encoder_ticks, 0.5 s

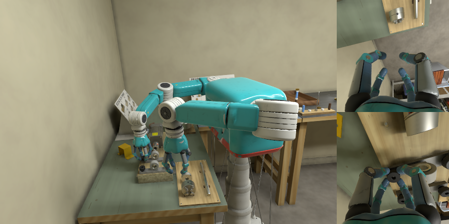R joints 95 14 -89 56 -78 78 129, 523 6 69, 0 0 -100, -34 94 0, 27, tips 0 -19 122, 20 0 123, 0 21 124, -19 0 123. L joints 98 85 -85 114 -72 87 -108, 404 339 205, 0 0 -100, -91 -41 0, 42, tips 0 27 123, 28 0 123, 0 -27 123, -28 0 123. Torso joints 458. Base. Camera 501 958 634, -12 -93 -33, -98 16 -8
3133,2207,1035,2687,1162,2937,3514,27,0,-19,122,20,0,123,0,21,124,-19,0,123,3158,3013,1082,3347,1233,3032,821,42,0,27,123,28,0,123,0,-27,123,-28,0,123,458,0,0,2048

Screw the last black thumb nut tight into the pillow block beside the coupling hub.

3133,2206,1035,2685,1162,2938,3512,35,0,-23,123,24,0,123,0,25,124,-23,0,123,3158,3013,1082,3347,1233,3032,821,41,0,27,123,28,0,123,0,-27,123,-28,0,123,458,0,0,2048
